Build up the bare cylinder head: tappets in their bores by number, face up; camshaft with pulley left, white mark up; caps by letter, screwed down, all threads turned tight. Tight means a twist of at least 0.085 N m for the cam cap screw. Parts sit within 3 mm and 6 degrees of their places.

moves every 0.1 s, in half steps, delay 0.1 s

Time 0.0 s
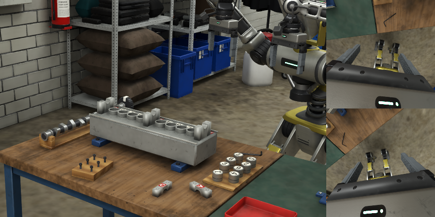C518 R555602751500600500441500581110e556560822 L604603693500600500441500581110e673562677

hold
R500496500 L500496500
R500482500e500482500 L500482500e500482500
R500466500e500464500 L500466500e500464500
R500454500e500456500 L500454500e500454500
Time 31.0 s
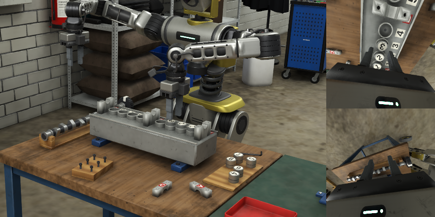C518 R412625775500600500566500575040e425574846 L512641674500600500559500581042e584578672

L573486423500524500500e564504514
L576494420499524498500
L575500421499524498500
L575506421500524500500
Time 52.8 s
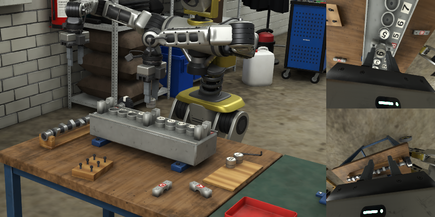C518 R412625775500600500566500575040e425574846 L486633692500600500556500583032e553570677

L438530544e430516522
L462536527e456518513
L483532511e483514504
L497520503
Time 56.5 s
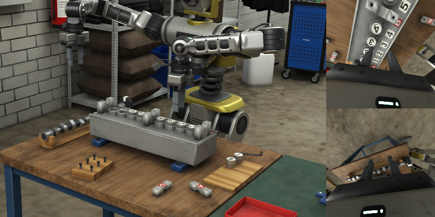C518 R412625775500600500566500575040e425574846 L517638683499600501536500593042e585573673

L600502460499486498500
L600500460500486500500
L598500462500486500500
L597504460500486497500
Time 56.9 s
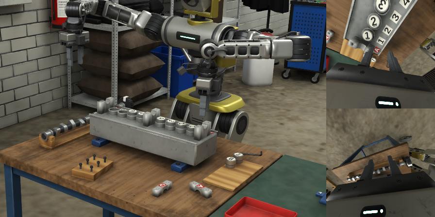C518 R412625775500600500566500575040e425574846 L541638673499600500525500597042e613583681

L594512460500486497500
L584534466499484498500
L569564473500484500500
L552584477500486500500
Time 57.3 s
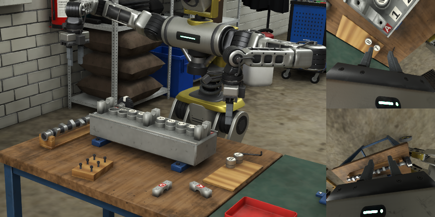C518 R412625775500600500566500575040e425574846 L557644667500600500515500599042e625589688

L541586481499488498500
L529572488499490498500
L516552494
L506530498
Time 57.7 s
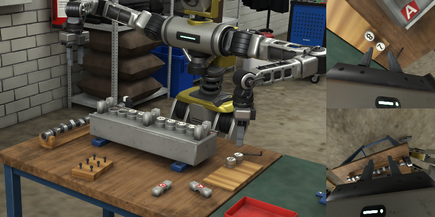C518 R412625775500600500566500575040e425574846 L565661663500600500507500600042e630593693

hold
hold
hold
hold
L498512501
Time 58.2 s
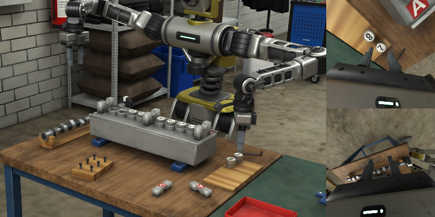C518 R412625775500600500566500575040e425574846 L566663663500600500507500600042e630594693

L497524503
L498530501
L499528498
L500524500
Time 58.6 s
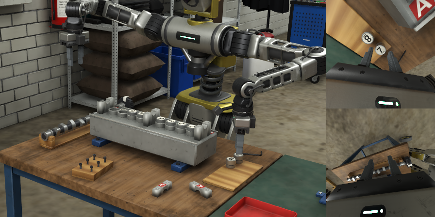C518 R412625775500600500566500575040e425574846 L565667663500600500507500600042e629593692

L500520500
L500512500
hold
hold
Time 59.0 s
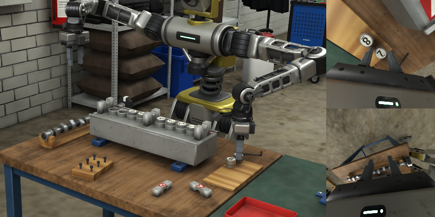C518 R412625775500600500566500575040e425574846 L565671663500600500507500600042e628593691

L500500500500500500484
hold
hold
hold
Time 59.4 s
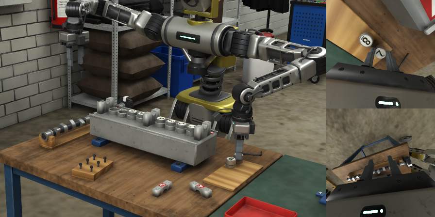C518 R412625775500600500566500575040e425574846 L565671663500600500507500600032e628593691

L500498500
L500482500
L498462501
L493432504500502500500
L485408507500504500500
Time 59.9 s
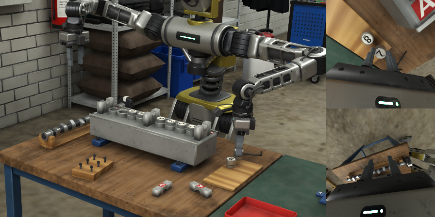C518 R412625775500600500566500575040e425574846 L565666664500600500507500600032e629593692

L475396511500508500500
L465398514500512500500
L453402519502514499500
L443412525502514499500
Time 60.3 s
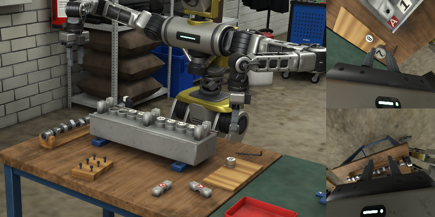C518 R412625775500600500566500575040e425574846 L559644666500600500514500599032e628592691

L425442532500514500500e443458457
L407474539500514500500e428452451
L399492541500512500500e415452452
L397500542501512502500e407458458
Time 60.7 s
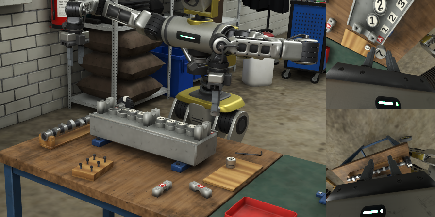C518 R412625775500600500566500575040e425574846 L542633674501600500524500597032e615583682

L397502542501514502500
L397502545501514502500
L396500544501512502500
L397500542500512503500
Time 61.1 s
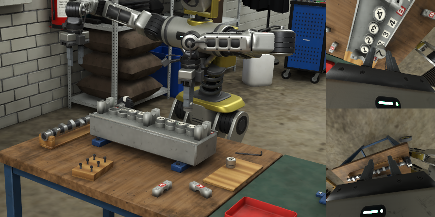C518 R412625775500600500566500575040e425574846 L519633683501600500533500594032e594575674

L397500542498514501500e390480496
L398500544500514500500e389482505
L397500545501514502500e393488512
L397502542501514502500
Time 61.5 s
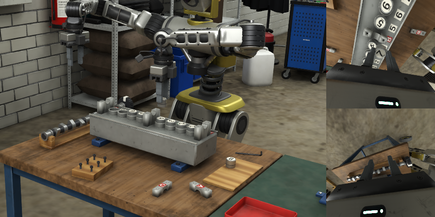C518 R412625775500600500566500575040e425574846 L497633693501600500543499590032e569571673

L397506542498514501500
L399510541498514501500
L406518540498512501500e409512538
L418524533501510502500e420514539
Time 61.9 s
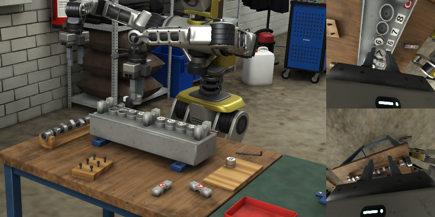C518 R412625775500600500566500575040e425574846 L475635702501600500552500586032e546572679

L447528521501508502500
L477528507
L494520500
hold
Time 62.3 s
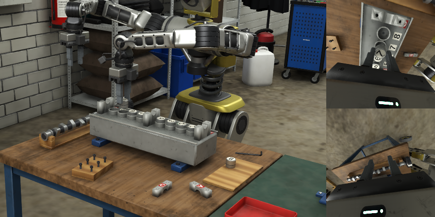C518 R412625775500600500566500575040e425574846 L465641706500600501556499583032e534576685

hold
hold
L502510499
L500522500
L500526500
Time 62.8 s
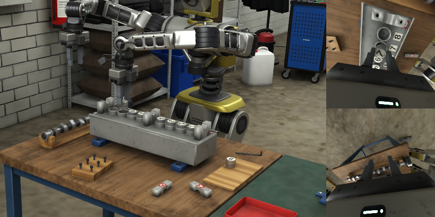C518 R412625775500600500566500575040e425574846 L465642706500600501556500583032e534576685

L500524500
L500522500
L500522500
hold
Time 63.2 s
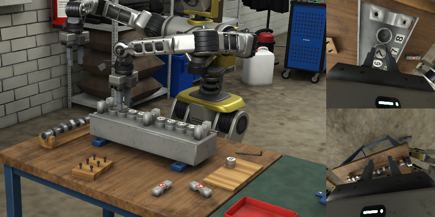C518 R412625775500600500566500575040e425574846 L465648707500600501556499583032e533580684

L502502499
hold
hold
L502502499500500500510
hold
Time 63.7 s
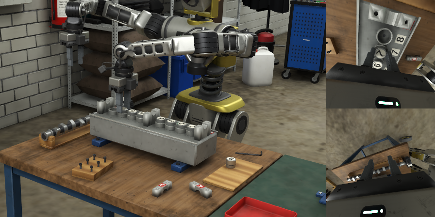C518 R412625775500600500566500575040e425574846 L465649707500600501556500583032e533580684

hold
L498500501
L498490501
L500476500
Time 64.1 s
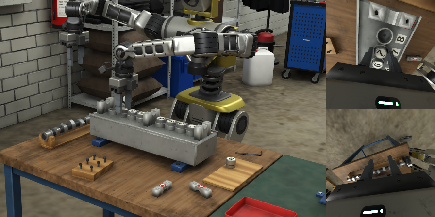C518 R412625775500600500566500575040e425574846 L466649706500600501556500583042e533580684

L518460490
L543450477e546466480
L567454462e571466469
L583468453
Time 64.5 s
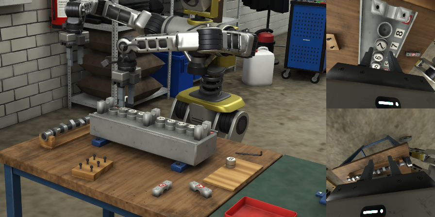C518 R412625775500600500566500575040e425574846 L470642704500600500556500583042e538576682

L591484450
L594494447
L594500447499500498500e598500477
L594500447e598500486
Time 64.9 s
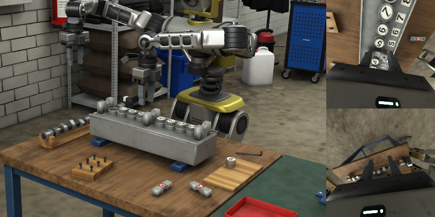C518 R412625775500600500566500575040e425574846 L489637693499600501556500583042e558574674

L594500447e600508492
L594502447e601512499
L593500445e599514506
L593500445e598520511
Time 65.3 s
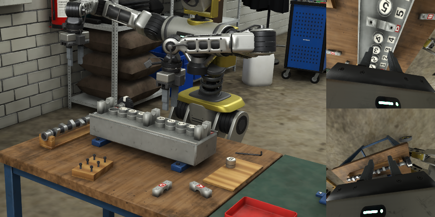C518 R412625775500600500566500575040e425574846 L509637682500600500556500583042e580575672

L594500447e594520518
L594500447e589520525
L594500447
L592500448
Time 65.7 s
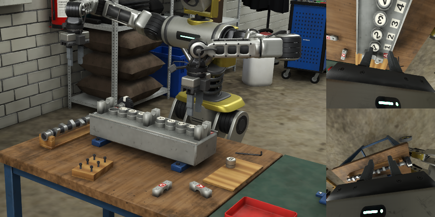C518 R412625775500600500566500575040e425574846 L532637668500600500556500583042e606581677

L590508448
L585522452
L570546459
L551576470
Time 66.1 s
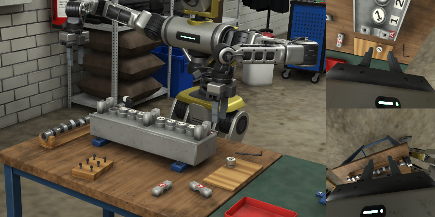C518 R412625775500600500566500575040e425574846 L549639658500600500556500583042e617586683

L534588479
L524582488
L515564493
L507546496
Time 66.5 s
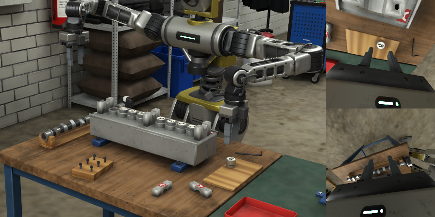C518 R412625775500600500566500575040e425574846 L557656654500600500556500583042e621590685

L502528499
L500512500
hold
hold
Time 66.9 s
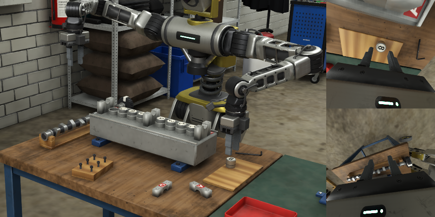C518 R412625775500600500566500575040e425574846 L558663653500600500556500583042e621591685

L498512501
L498522501
L500528500
L500528500
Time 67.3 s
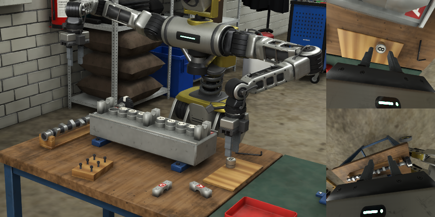C518 R412625775500600500566500575040e425574846 L558666653500600500556500583042e620591685

L500526500e495498494
L500520500e495496494
L500510500
L500504500
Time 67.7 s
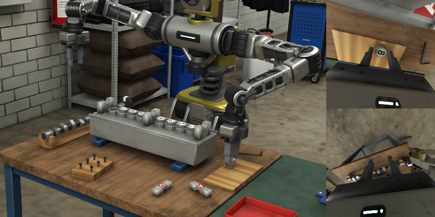C518 R412625775500600500566500575040e425574846 L558671653500600500556500583042e619591684

hold
L500500500500500500484
hold
hold
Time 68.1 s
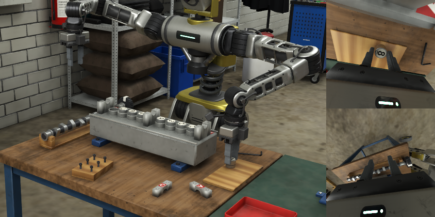C518 R412625775500600500566500575040e425574846 L558671653500600500556500583032e619591684

hold
L500490500
L500474500
L496448501
L491418505
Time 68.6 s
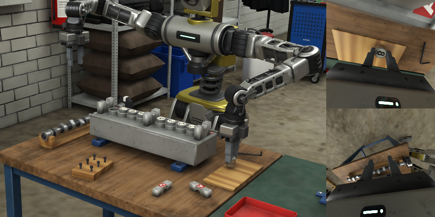C518 R412625775500600500566500575040e425574846 L558669653500600500556500583032e619591684

L485400510
L476396515
L466398518
L460402524e474472485
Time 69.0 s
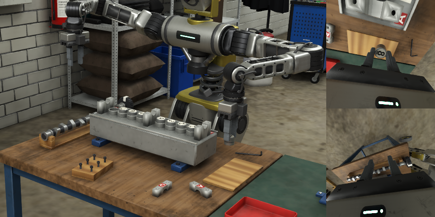C518 R412625775500600500566500575040e425574846 L554647656500600500556500583032e619588684

L445424534e464466478
L422460544e446466470
L408488552e431470464
L403500553e422470466
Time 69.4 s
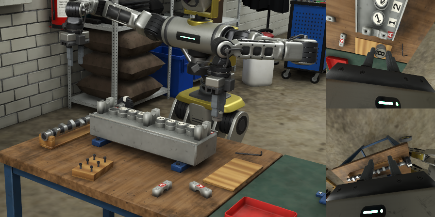C518 R412625775500600500566500575040e425574846 L543633662500600500556500583032e612582680

L403502556e415472470
L403500556e408472475
L403500556
L405500554
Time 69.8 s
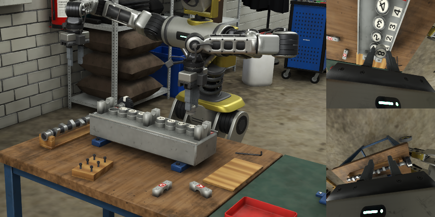C518 R412625775500600500566500575040e425574846 L519633676501600500556500583032e588575673

L405500554
L403500556e398482503
L403500556e396486510
L405498554e396490517
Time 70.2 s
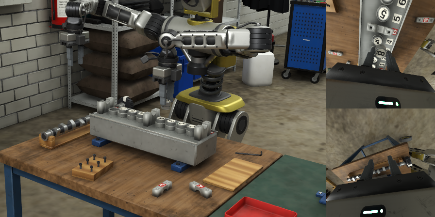C518 R412625775500600500566500575040e425574846 L501634687501600500556500583032e571572673

L405498554e396494525
L403500553e399496533
L403500556e404502539
L403500556e407502547
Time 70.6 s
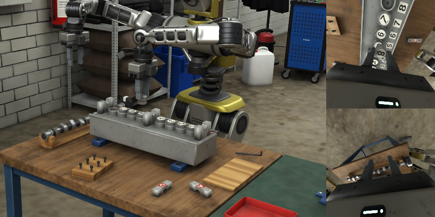C518 R412625775500600500566500575040e425574846 L480634699501600500556500583032e549571678

L409506550
L420520544
L442532533
L470538515
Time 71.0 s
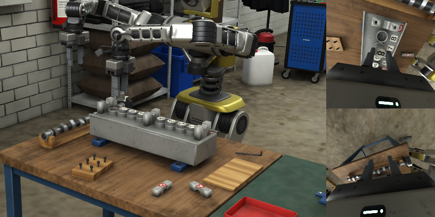C518 R412625775500600500566500575040e425574846 L461635710501600500556499583032e529573689

L491530502
L500514500
hold
hold
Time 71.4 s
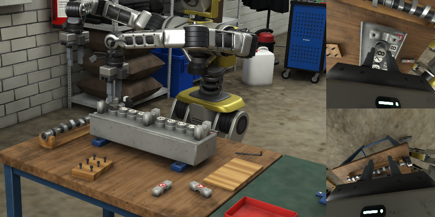C518 R412625775500600500566500575040e425574846 L457641712500600500556500583032e525577691

hold
L502510499
L503522500
L503526500
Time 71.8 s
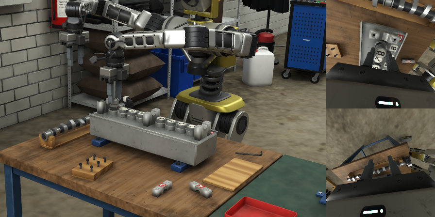C518 R412625775500600500566500575040e425574846 L457643712500600500556500583032e525578691

L500524500
L500522500
L500522500
L500512500e498502501
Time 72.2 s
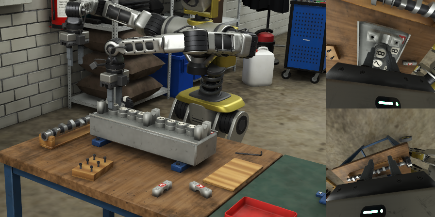C518 R412625775500600500566500575040e425574846 L457648712500600500556500583032e525580691

Le497496503
hold
hold
R500486494500496500500 L502500499500500500510
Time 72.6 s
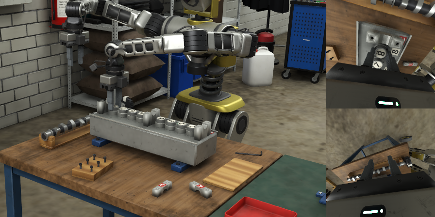C518 R412625775500600500566500575040e425574846 L457649712500600500556500583032e525581691

R500478482500486500500 L502498499500500500509
R502498449500464500500 L500486500
R504528418499442498500 L500468503500498500500
R504546402497430497500 L501446517501488502500
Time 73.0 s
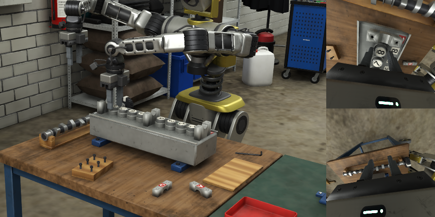C518 R412624768500600500551500586040e424571841 L457647712500600500556500583041e525580691

R504550400497426497500 L505432537504476505540
R504550400496426498500e490502401 L510450568506456508540e510460505
R504550400494426500500e496508402 L514478591511440509532e505466509
R504550400494426500500e501520402 L517496604513432510500e498478510
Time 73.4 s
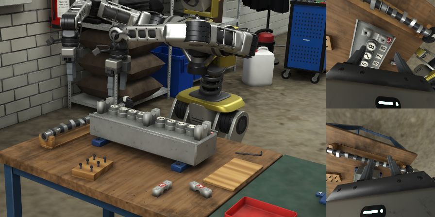C518 R413636744503600499492502600040e421571815 L459636726494600504528498596090e527571692

R503550398493426498500e506530401 L515502605515430508500e493480516
R503550398493426498500 L515510605518430509500e487480522
R503550401493426501500 L515516605519430507500e482482525
R503548404493428501500 L514522603522430505500e478486529
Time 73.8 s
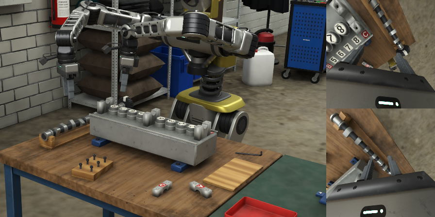C518 R414645724506600497447505584040e422576799 L462637746485599509484488598090e525568695

R503548411493436501500 L514530601524430503500e474486538
R502542441496456501500 L513536596524430503500e471490543
R501532470498478501500 L513540593525434502500
R497518490 L511552575523444502500
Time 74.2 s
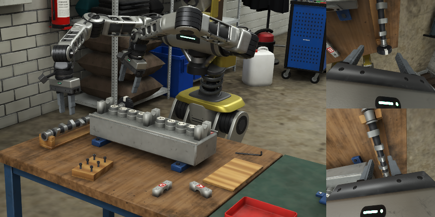C518 R414655709507600497418508557040e428585780 L466644767476596516439473574090e519565703

L507562552518456500500
R500500500498500501500 L500556528510474499500
R500500500 L495538512
L494518502e493520498
